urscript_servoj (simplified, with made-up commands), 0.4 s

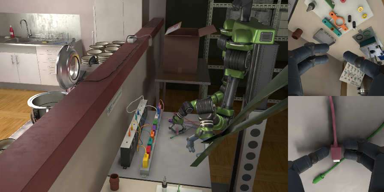R joints -22 -14 92 -14 -41 -158, 395 -108 1, -3 0 -100, -99 -13 3, 24, tips 0 -21 129, 12 20 131, -12 21 131. L joints 62 10 123 -25 -98 -113, 295 657 342, 37 20 -91, -65 75 -9, 25, tips 0 21 129, 12 -20 131, -12 -20 130. Torso joints 767. Base. Camera 362 1750 1097, 15 -91 -39, -99 -17 1
right: servoj([-0.3879, -0.2494, 1.6035, -0.2380, -0.7132, -2.7543])
right: rq_move(206)
right: set_thumb([0.000, -0.021, 0.129])
right: set_index([0.012, 0.020, 0.131])
right: set_middle([-0.012, 0.021, 0.131])
left: servoj([1.0836, 0.1762, 2.1423, -0.4388, -1.7150, -1.9683])
left: rq_move(205)
left: set_thumb([0.000, 0.021, 0.129])
left: set_index([0.012, -0.020, 0.131])
left: set_middle([-0.012, -0.020, 0.130])
set_torso([0.767])
set_base([0.000, 0.000, 0.0000])

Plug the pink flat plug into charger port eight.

right: servoj([-0.3881, -0.2492, 1.5985, -0.2393, -0.7108, -2.7529])
right: rq_move(226)
right: set_thumb([0.000, -0.017, 0.130])
right: set_index([0.012, 0.015, 0.131])
right: set_middle([-0.012, 0.016, 0.131])
set_base([0.000, 0.000, 0.0001])
